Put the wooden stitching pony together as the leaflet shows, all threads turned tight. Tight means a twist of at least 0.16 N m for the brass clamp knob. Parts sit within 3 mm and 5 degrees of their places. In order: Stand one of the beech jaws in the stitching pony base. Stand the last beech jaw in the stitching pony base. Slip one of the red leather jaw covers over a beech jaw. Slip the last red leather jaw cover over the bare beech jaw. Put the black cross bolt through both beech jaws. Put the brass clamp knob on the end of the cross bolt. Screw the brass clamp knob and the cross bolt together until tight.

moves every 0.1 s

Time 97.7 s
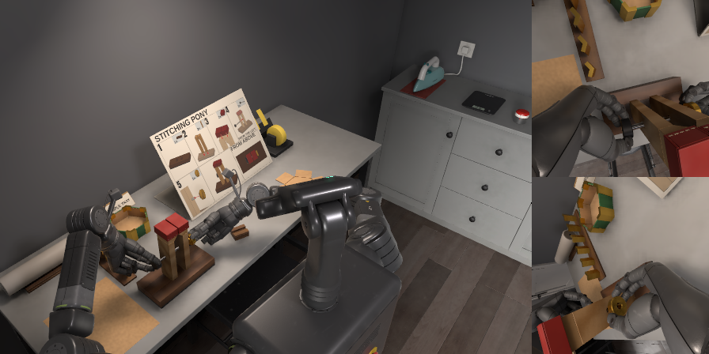C538 R450726463436500423452578541023t516527624i524564625m506566626r490543556l478542551e572713483 L428725439583556495551421466022t515474624i525435626m506437626r490457556l478458551e409702357

Rt501522493i497487496 L501501499
L502498498t504479494m500505498
L502495499
L501496499
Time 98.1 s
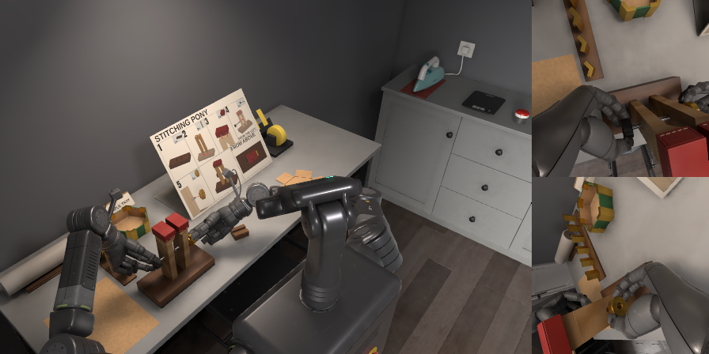C538 R450726463436500423452578541023t515526624i523564626m505566626r490543556l478542551e572713483 L428724439583556495551421466023t516474624i525435626m506438625r490457556l478458551e409702357

L501499499
L501501499
L501500500
hold
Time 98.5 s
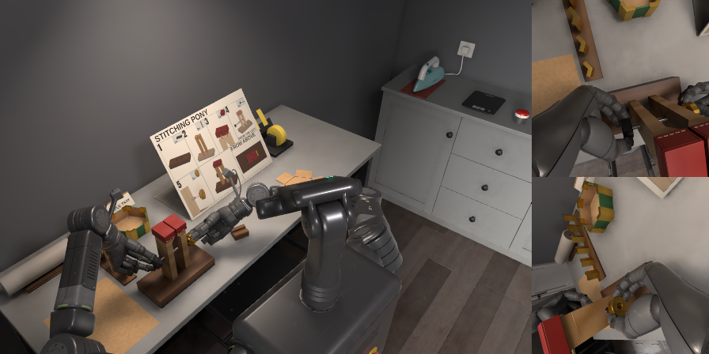C538 R450726463436500423452578541023t515526624i523564626m505566626r490543556l478542551e572713483 L429725439583556495551421466022t516474624i525435626m506438625r490457556l478458551e409702357

hold
hold
hold
hold
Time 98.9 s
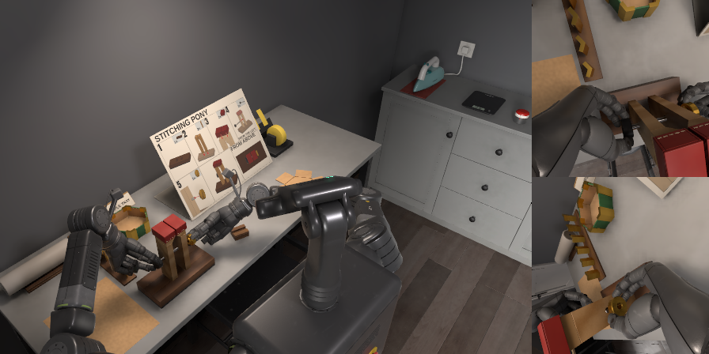C538 R450726463436500423452578541023t515526624i523564626m505566626r490543556l478542551e572713483 L429725439583556495551421466022t516474624i525435626m506438625r490457556l478458551e409702357

hold
L500499498500499500500
hold
hold
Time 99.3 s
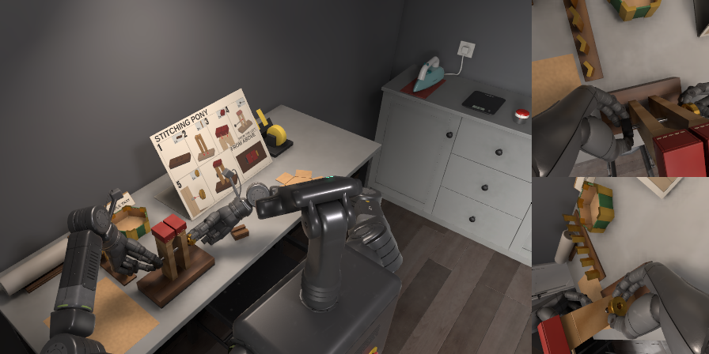C538 R450726463436500423452578541023t515526624i523564626m505566626r490543556l478542551e571713483 L429725439583556496552421466022t516474624i525435626m506438625r490457556l478458551e409702357

hold
Ri499488496m501487494
hold
L501498500t502485496i497513496m500504499
L503499501501500500500t501496499i499504499m500501500
